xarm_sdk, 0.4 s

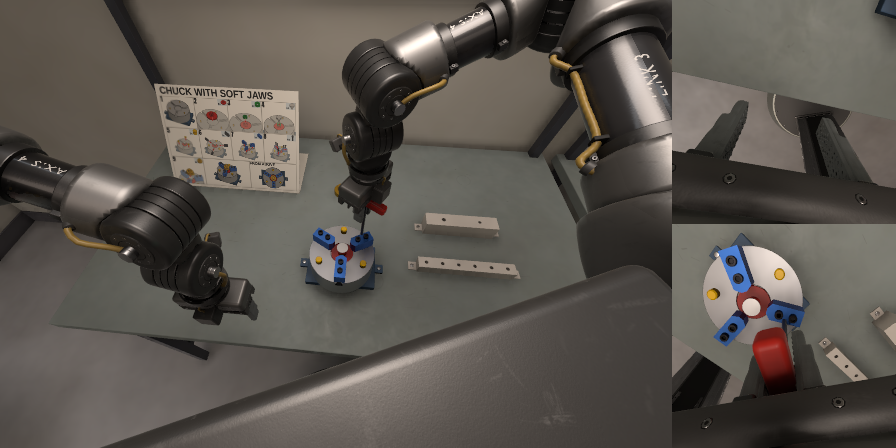R 441 -180 1036, 2 -2 -100, 57 -82 2, 17. L 332 121 973, 0 0 -100, -38 -92 0, 69. Base. Head -17 56. Camera 118 -21 1510, 54 -17 -82, -30 -96 0
right.set_servo_cartesian([440.5, -180.4, 1036.0, 178.8, -0.2, 34.8])
right.set_gripper_position(134)
left.set_servo_cartesian([332.0, 120.9, 972.9, 179.9, -0.2, -22.5])
left.set_gripper_position(537)
base.move(0.0, 0.0, 0.0)
head.move(-17.3, 55.6)

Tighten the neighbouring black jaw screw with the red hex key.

right.set_servo_cartesian([437.3, -192.4, 1037.5, 178.9, 0.2, 89.1])
right.set_gripper_position(0)
left.set_servo_cartesian([332.2, 120.7, 972.9, 180.0, -0.2, -22.5])
base.move(0.1, 0.0, 0.0)
